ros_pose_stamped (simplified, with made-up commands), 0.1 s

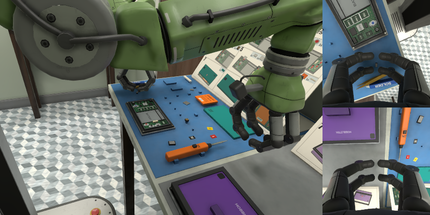R 455 -266 85, 0 0 -100, 0 100 0, 6, tips 18 -11 131, 18 11 131, -18 11 130, -18 -11 131. L 334 122 20, -8 -16 -98, -90 43 0, 9, tips 18 12 130, 18 -12 130, -18 -13 130, -18 12 130. Base. Camera 147 -485 350, 36 77 -53, 92 -38 6
right_pose: {position: {x: 0.4551, y: -0.2657, z: 0.0853}, orientation: {x: -0.001, y: -1.000, z: -0.001, w: 0.001}}
right_gripper: {position: 0.0057}
right_thumb: {thumb_x: 0.0185, thumb_y: -0.0110, thumb_z: 0.1305}
right_index: {index_x: 0.0184, index_y: 0.0106, index_z: 0.1307}
right_middle: {middle_x: -0.0184, middle_y: 0.0111, middle_z: 0.1304}
right_ring: {ring_x: -0.0184, ring_y: -0.0112, ring_z: 0.1305}
left_pose: {position: {x: 0.3338, y: 0.1219, z: 0.0197}, orientation: {x: 0.533, y: -0.842, z: 0.047, w: 0.074}}
left_gripper: {position: 0.0085}
left_thumb: {thumb_x: 0.0184, thumb_y: 0.0122, thumb_z: 0.1305}
left_index: {index_x: 0.0184, index_y: -0.0124, index_z: 0.1303}
left_middle: {middle_x: -0.0184, middle_y: -0.0126, middle_z: 0.1303}
left_ring: {ring_x: -0.0184, ring_y: 0.0122, ring_z: 0.1304}
base: {forward: 0.0000, left: 0.0000, turn_left: 0.000}

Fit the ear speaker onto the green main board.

right_pose: {position: {x: 0.4552, y: -0.2656, z: 0.0852}, orientation: {x: -0.001, y: -1.000, z: 0.000, w: 0.001}}
right_thumb: {thumb_x: 0.0185, thumb_y: -0.0111, thumb_z: 0.1305}
right_index: {index_x: 0.0184, index_y: 0.0109, index_z: 0.1309}
right_middle: {middle_x: -0.0184, middle_y: 0.0111, middle_z: 0.1311}
right_ring: {ring_x: -0.0184, ring_y: -0.0113, ring_z: 0.1305}
left_pose: {position: {x: 0.3337, y: 0.1218, z: 0.0162}, orientation: {x: 0.533, y: -0.842, z: 0.047, w: 0.074}}
left_gripper: {position: 0.0086}
left_thumb: {thumb_x: 0.0184, thumb_y: 0.0121, thumb_z: 0.1305}
left_index: {index_x: 0.0184, index_y: -0.0126, index_z: 0.1304}
left_middle: {middle_x: -0.0184, middle_y: -0.0130, middle_z: 0.1306}
left_ring: {ring_x: -0.0184, ring_y: 0.0121, ring_z: 0.1303}
base: {forward: 0.0001, left: 0.0000, turn_left: 0.000}
